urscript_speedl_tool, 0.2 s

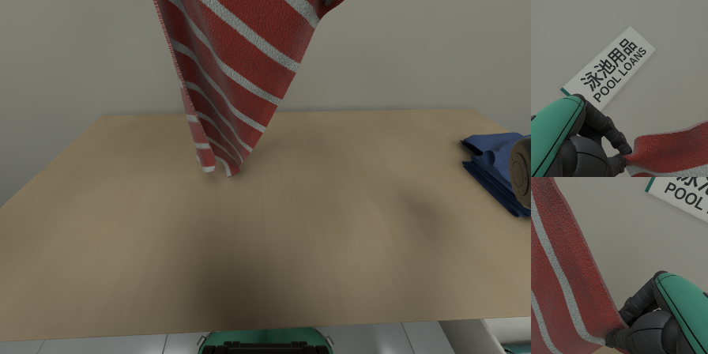R 78 6 318, -34 88 32, -24 -41 88, 0, tips 14 39 126, 19 53 126, 4 51 127, -12 47 122, -27 49 109. L -129 -136 348, 23 74 63, -49 65 -58, 0, tips 8 -43 122, 19 -51 124, 7 -45 63, -10 -43 56, -22 -42 51. Base. Head 0 35. Camera 1196, 0 75 66, 100 0 0

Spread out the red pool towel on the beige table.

speedl(in_tool([-0.043, 0.063, -0.083, -0.22, -0.43, 0.00]), a=5) # right
rq_move(255) # right
set_thumb([0.000, 0.000, 0.000]) # right
set_index([0.000, 0.000, 0.000]) # right
set_middle([0.000, 0.000, 0.000]) # right
set_ring([0.000, 0.000, 0.000]) # right
set_little([0.000, 0.000, 0.000]) # right
speedl(in_tool([-0.006, 0.001, 0.027, -0.07, -0.15, -0.24]), a=5) # left
rq_move(255) # left
set_thumb([0.000, 0.000, 0.000]) # left
set_index([0.000, 0.000, 0.000]) # left
set_middle([0.000, 0.000, 0.000]) # left
set_ring([0.000, 0.000, 0.000]) # left
set_little([0.000, 0.000, 0.000]) # left
set_base([0.000, 0.000, 0.00])
set_head([0.00, 0.00])
